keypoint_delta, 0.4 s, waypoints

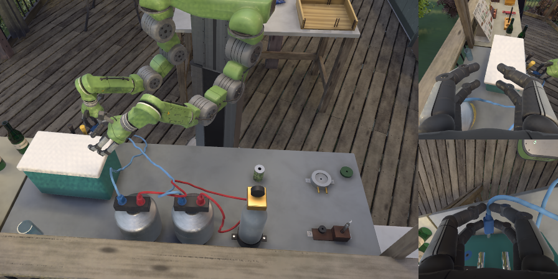R -546 1128 993, -13 99 -1, 94 12 -32, 3, tips 19 -10 144, 18 9 144, -18 15 145, -18 -14 145. L -386 841 661, -80 60 -4, -5 -1 100, 30, tips 18 23 147, 18 -23 146, -18 -23 147, -18 23 147. Base. Camera 2033, -1 78 62, 100 1 0

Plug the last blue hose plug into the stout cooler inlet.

R442504497530505498523500505t500524486i500466476m500459473r500540474 L497500502t500500500i500500500m500500500r500500500 B500500500
